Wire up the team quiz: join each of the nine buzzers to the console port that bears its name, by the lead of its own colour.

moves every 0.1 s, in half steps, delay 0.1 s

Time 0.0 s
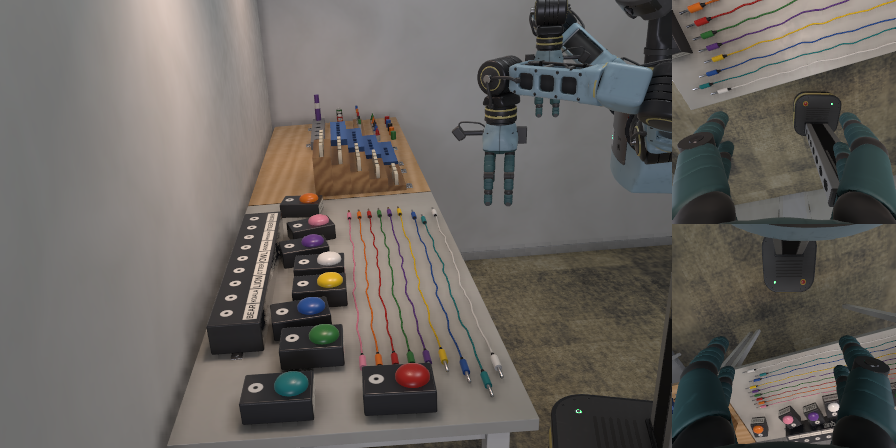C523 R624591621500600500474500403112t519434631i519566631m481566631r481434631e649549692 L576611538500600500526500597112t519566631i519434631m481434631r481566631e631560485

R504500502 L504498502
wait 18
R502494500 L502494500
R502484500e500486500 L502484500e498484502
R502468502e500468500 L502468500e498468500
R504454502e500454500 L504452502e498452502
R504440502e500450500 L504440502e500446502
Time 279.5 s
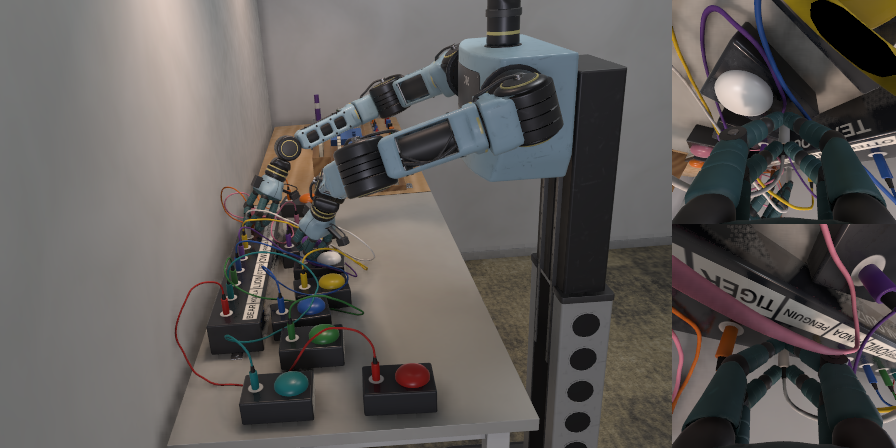C523 R435656625452583470552499415000t519495631i519506632m481509631r481491631e531586657 L473661587466586538431505428000t519505631i519494632m481491632r481508631e509583498

L502492504500486502500t500507500i500495499m500497499r500504500
L504494506501474508500t500513500i500488499m500490499r500510500
L506496506503464510500t500512500i500488500m500490500r500511500
L506498506503462512500m500491500e506508526
L503500508501462512500m500496500r500504500
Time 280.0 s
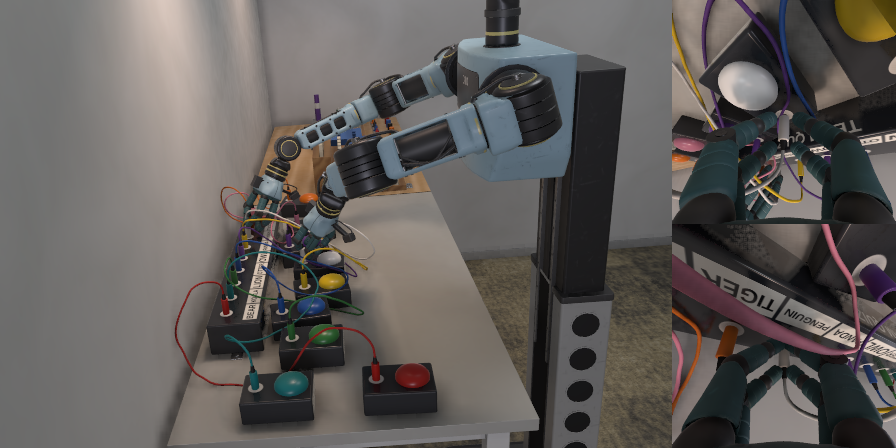C523 R435656625452583470552499415000t519495631i519506632m481509631r481491631e532586658 L474659588457584533444503417018t519517631i519484631m481483631r481517631e510584500

L503500508501462512500m500498500
L503500508503462512500
L503500508503462514500
L502500506503460514500
L499500508501464512500m500501500
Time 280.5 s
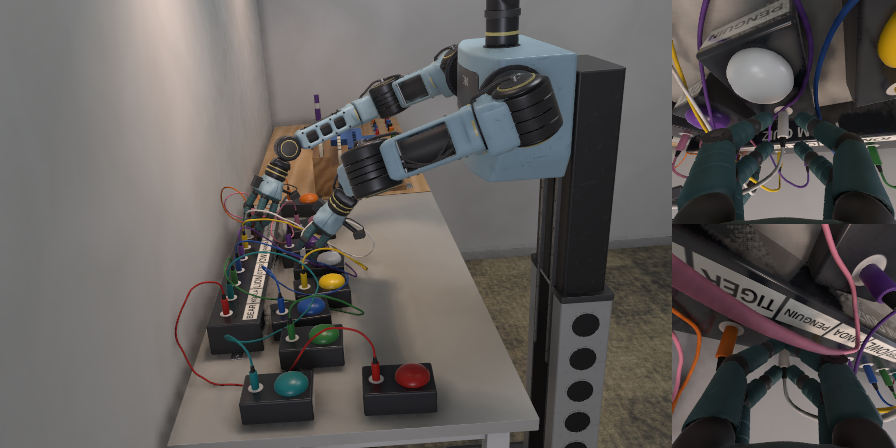C523 R435656625452583470552499415000t519495631i519506632m481509631r481491631e532586658 L474659589440578518471500404022t519519631i519481631m481481631r481519631e513587508

L485500507501474508500
L470500506
L458502505
L453502507
L453502507
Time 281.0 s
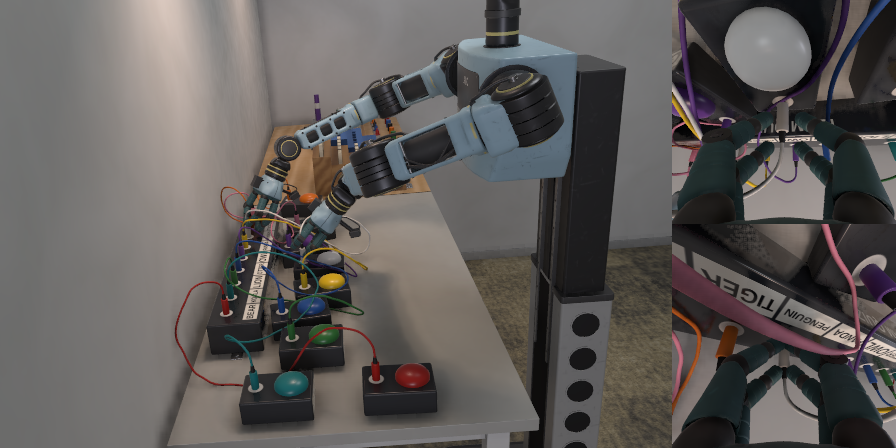C523 R435656625452583470552499415000t519495631i519506632m481509631r481491631e531586658 L469659591435575510485500401022t519519631i519481631m481481631r481519631e516589515

L458502505
L472510504m500499500
L486518501
L496516500
hold
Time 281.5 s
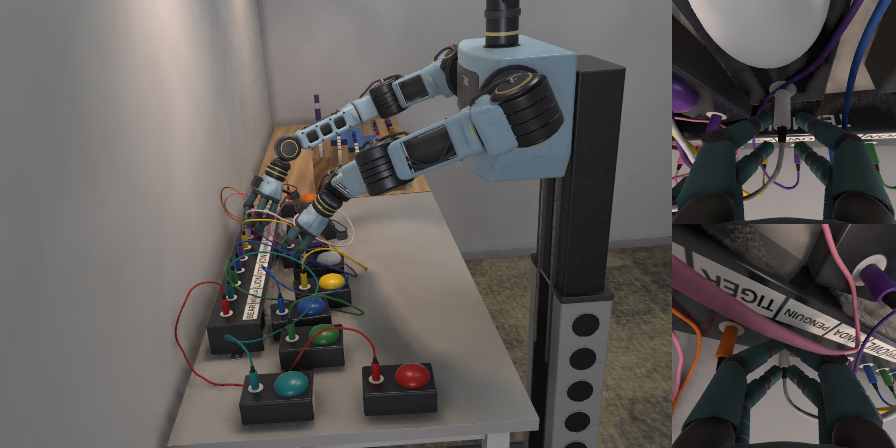C523 R435656625452583470552499415000t519495631i519506632m481509631r481491631e532586658 L462661592435575510485500401022t519519631i519481631m481481631r481519631e519590519

hold
hold
hold
hold
L496502500
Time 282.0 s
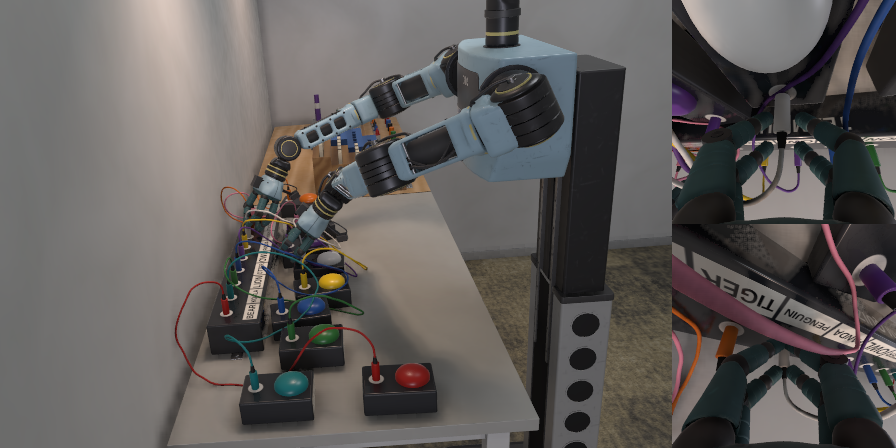C523 R435656625452583470552499415000t519495631i519506632m481509631r481491631e532586658 L462662592435575510485500401022t519519631i519481631m481480631r481519631e519591519

L496504502
hold
hold
hold
hold
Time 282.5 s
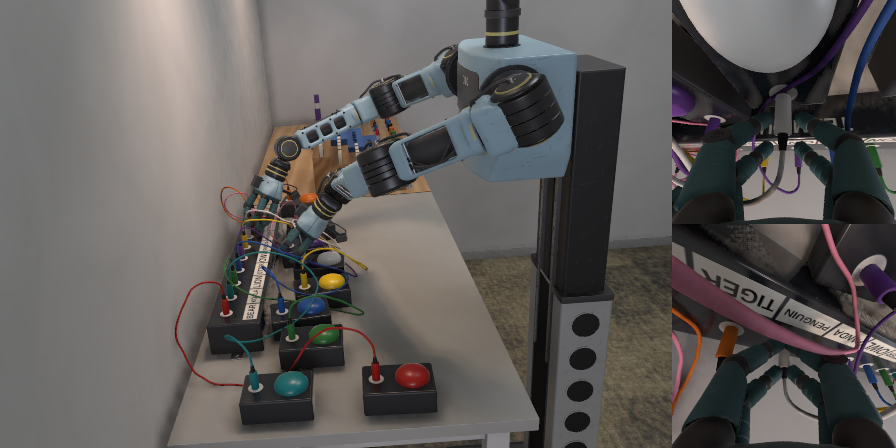C523 R435656625452583470552499415000t519495631i519506632m481509631r481491631e532586658 L461662592435575510485500401022t519519631i519481631m481480631r481519631e520591520

hold
hold
hold
hold
L500500502498510496500
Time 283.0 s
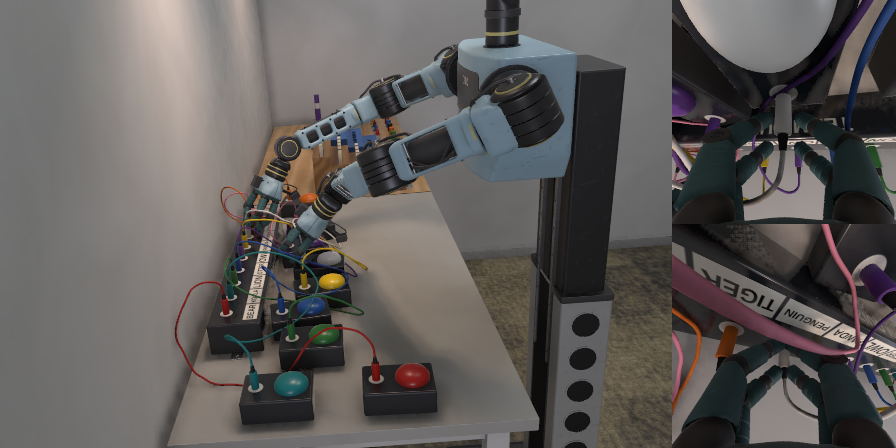C523 R435656625452583470552499415000t519495631i519506632m481509631r481491631e532586658 L461662592435575510485500401022t519519631i519481631m481480631r481519631e520591520

L498502504499520492500
L498502504497526488500
L498504504497526488500
L498504504499518492500
L498506502
